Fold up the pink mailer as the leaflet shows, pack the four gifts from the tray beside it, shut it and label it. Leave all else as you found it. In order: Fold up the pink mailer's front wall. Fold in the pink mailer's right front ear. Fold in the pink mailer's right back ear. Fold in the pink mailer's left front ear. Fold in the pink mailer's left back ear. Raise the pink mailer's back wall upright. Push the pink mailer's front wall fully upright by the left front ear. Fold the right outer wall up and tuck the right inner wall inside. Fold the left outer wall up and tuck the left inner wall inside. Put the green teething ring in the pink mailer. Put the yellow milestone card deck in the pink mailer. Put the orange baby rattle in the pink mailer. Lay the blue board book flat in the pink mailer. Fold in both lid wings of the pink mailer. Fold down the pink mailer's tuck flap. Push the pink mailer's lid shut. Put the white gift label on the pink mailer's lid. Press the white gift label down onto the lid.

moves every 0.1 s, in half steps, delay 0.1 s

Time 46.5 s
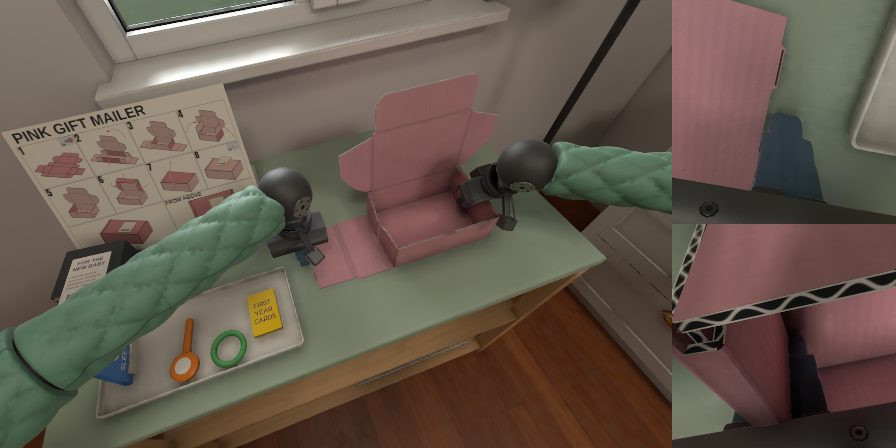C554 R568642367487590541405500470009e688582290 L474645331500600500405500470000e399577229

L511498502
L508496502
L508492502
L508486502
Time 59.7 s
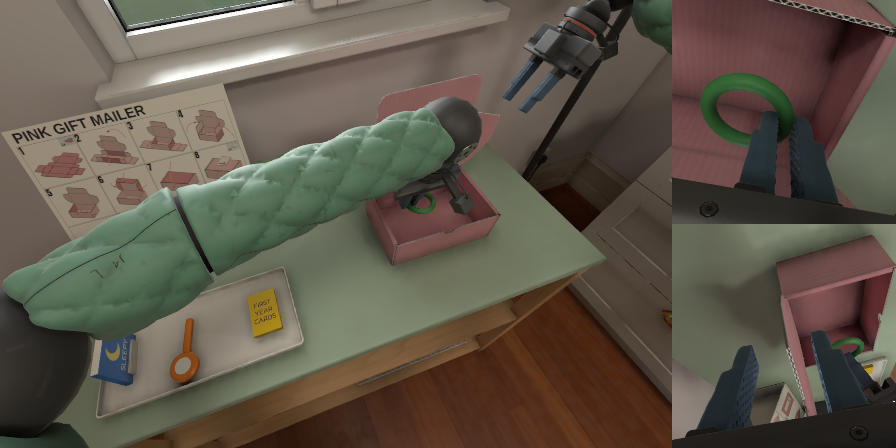C554 R584592388453586482528496404040e679573294 L532620348492597524404499470011e436553257

R497496495502500499500 L529508483
hold
R499496498
hold
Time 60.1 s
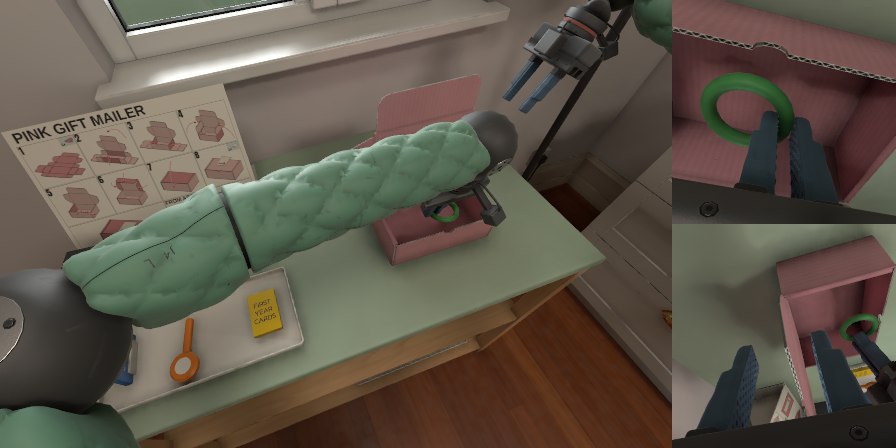C554 R584592387453587483528496404040e679572294 L541623345492597525404500471011e441554260

hold
hold
L496496498
L495496496
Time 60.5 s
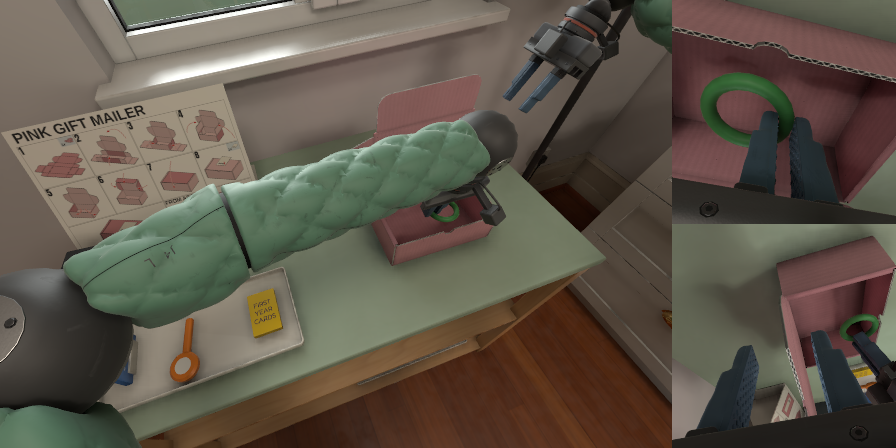C554 R584592388453587483528496404040e679572294 L541623345492597525404500471011e441554260

R498496497
hold
hold
L499510498
L499526498
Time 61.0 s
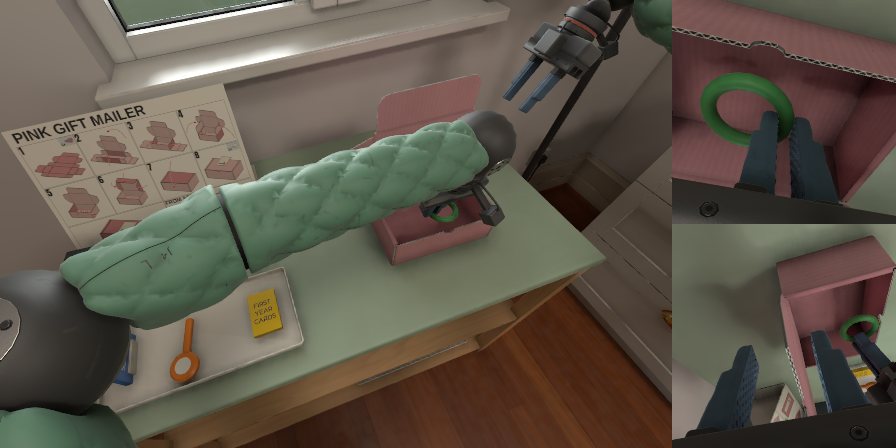C554 R584591388453587483528496404040e679572294 L540623345492597525404500471011e440554260

L500546500
L500556500e513538516
L500564500e512538514
L500556500
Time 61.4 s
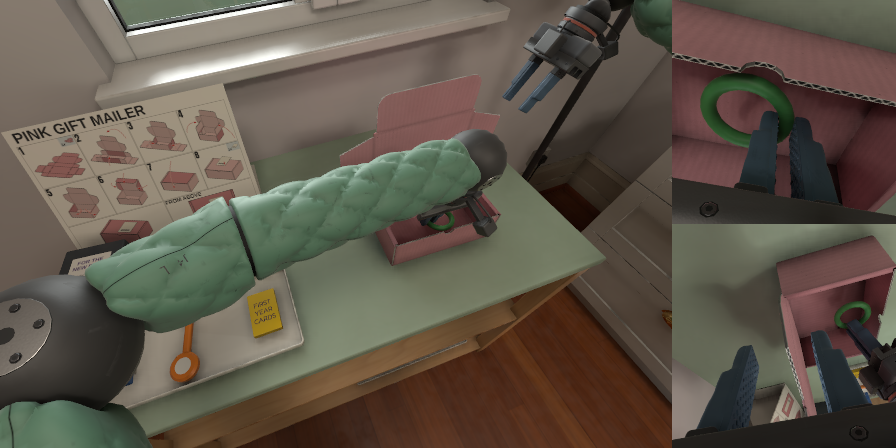C554 R584592388453587483528496404040e679572294 L540632346492597524404500471011e441559261

L501548497
L501530497
L499512498
L498506497500498500511
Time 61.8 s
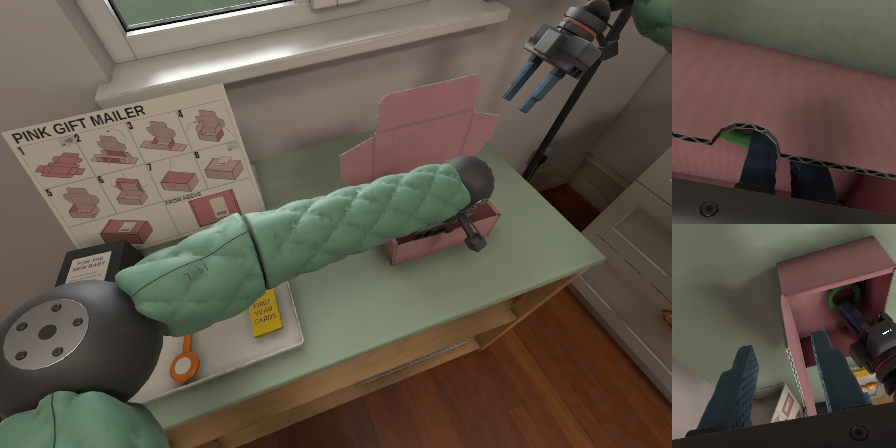C554 R584592388453587483528496404040e679572294 L540643346492597525404500471011e441564263

hold
hold
hold
L501492497
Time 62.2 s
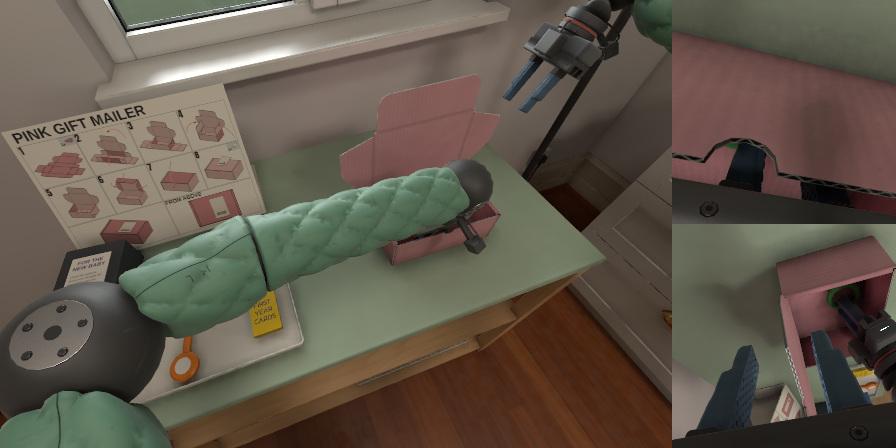C554 R584592388453587483528496404040e679572294 L540644346492597525405500470022e441565263

L501468497
L499440498e507480500
L492406498e504462495
L481386496e494456487
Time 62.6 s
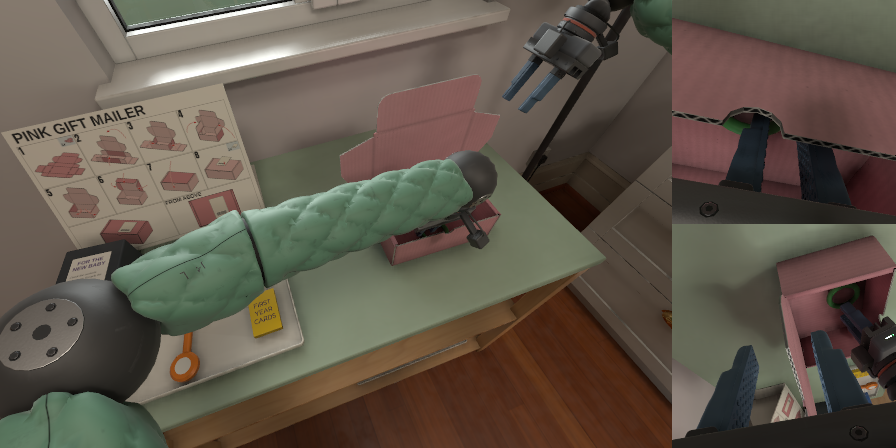C554 R584592388453587483528496404040e679572294 L540638346492597524405500470022e441562262

L445402489e466468474
L408434484e436484458
L382466482e422502451
L373488479e420512448
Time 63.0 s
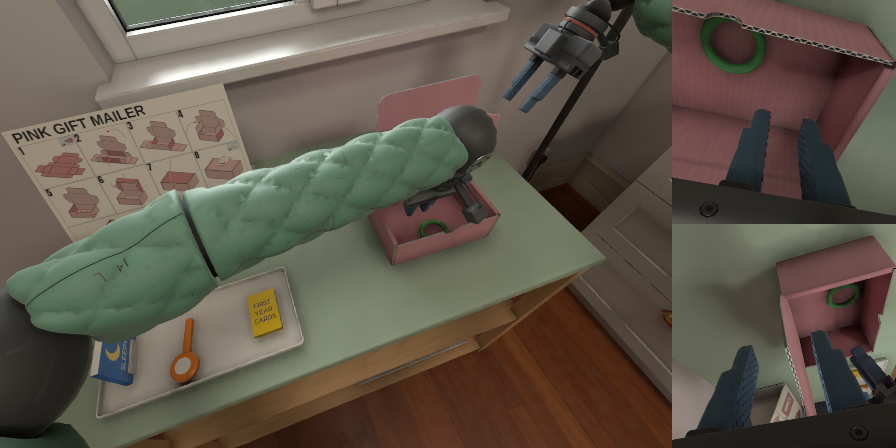C554 R584591387453587483528496404040e679572294 L530618344492597525405500470022e432552255

L376496479e423516446
L375496478e426516443
L375500468e425520437
L379506456500498500521e422524430
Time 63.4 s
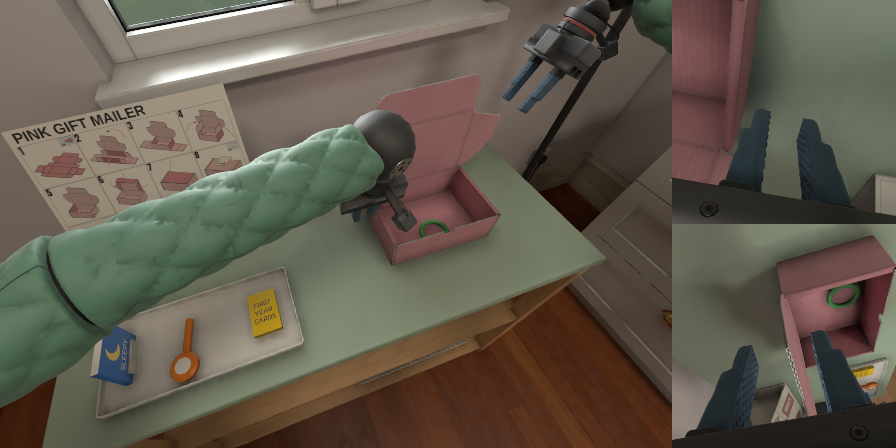C554 R584592388453587483528496404040e679573294 L503617340492597525405500470022e414553240

L388514440e428524428
L398520426500498500540e428526421
L409526414498498501500e431530418
L419534407498498501512e437532417
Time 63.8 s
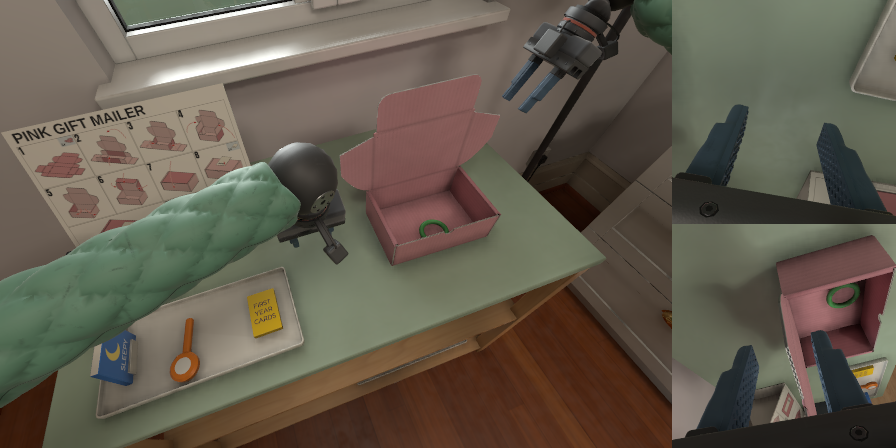C554 R584591388453587483528496404040e679573294 L478620327492596525405500469063e396557221

L422540408500498500500e442534413
L428544413e449536416
L442542431
L460536450498498501500
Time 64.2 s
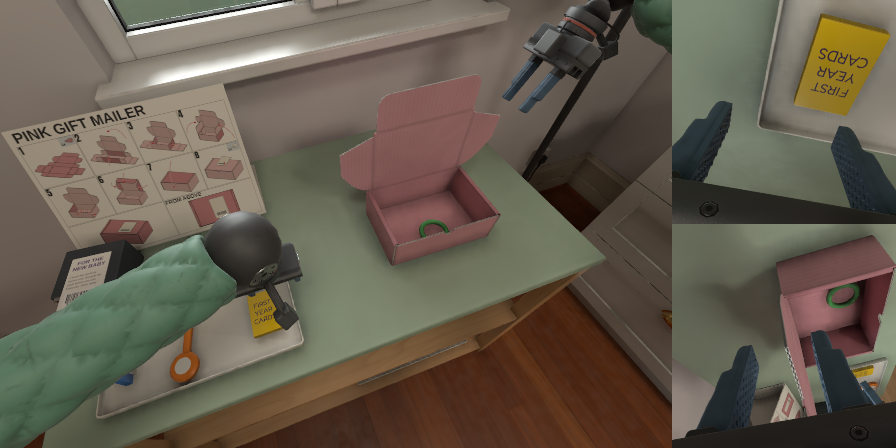C554 R584591387453587483528496404040e679573294 L461629308492596525405500468075e382563200

L482518476
L497504492
hold
hold
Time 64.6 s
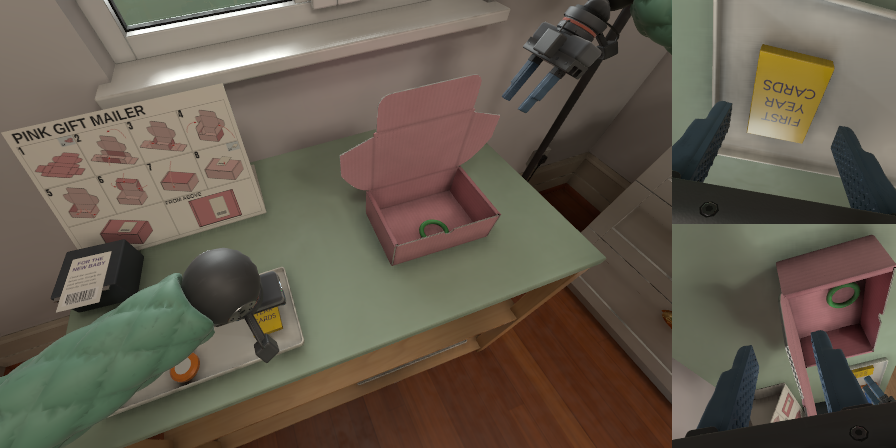C554 R584591388453587483528496404040e679573294 L456634301491597524406500467075e378567192

hold
hold
L502496499
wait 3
L502512499
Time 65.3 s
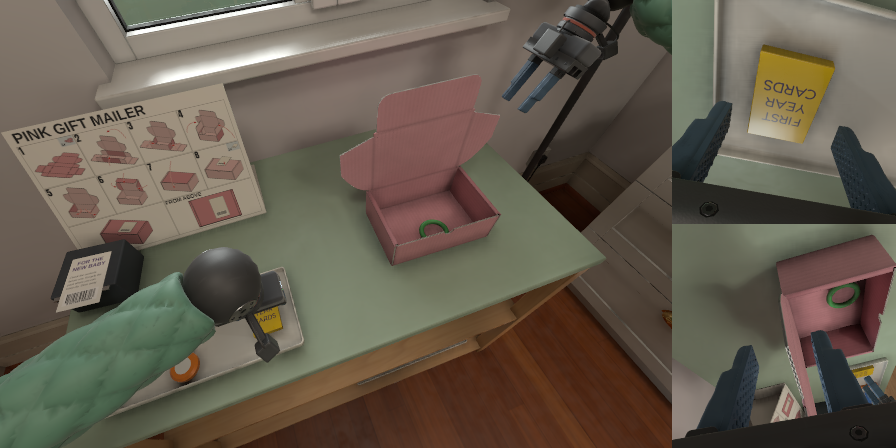C554 R584591388453587483528496404040e679573294 L456634301491597524406499467075e378567193

L501526502
L502532503
L501528504
L501522502
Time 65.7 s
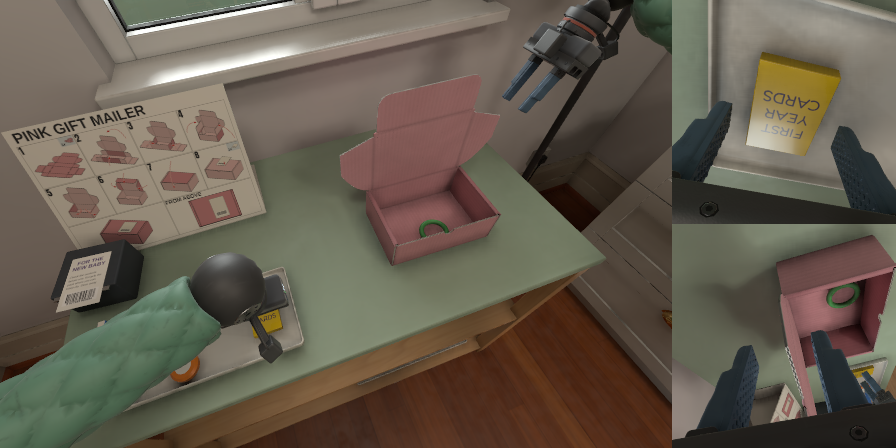C554 R584591388453587483528496404040e679573294 L456639302491597524406499467075e379569194

L500516500502500499460e506504513
L499508498502500499460e504502509
L501498497500500500460
L501496497500500500460
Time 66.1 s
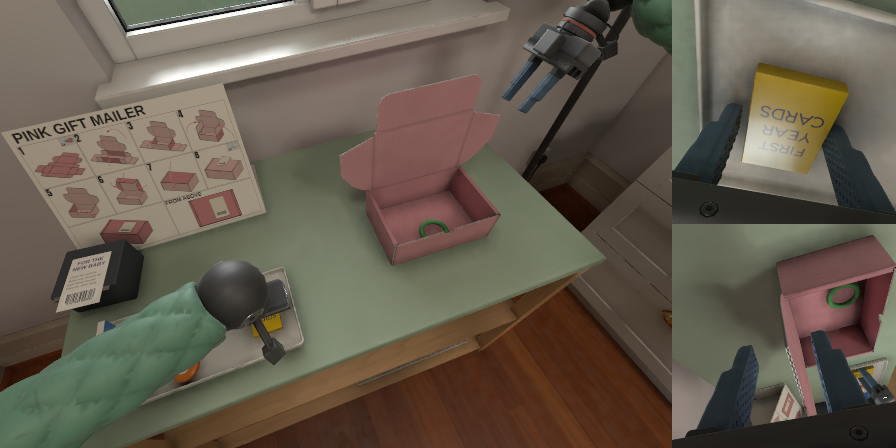C554 R584592387453587483528496404040e679573294 L456644302491597525406500467055e379570194

L502494499500500500490
L505472504500500500490
L511446509500502500490
L526428528
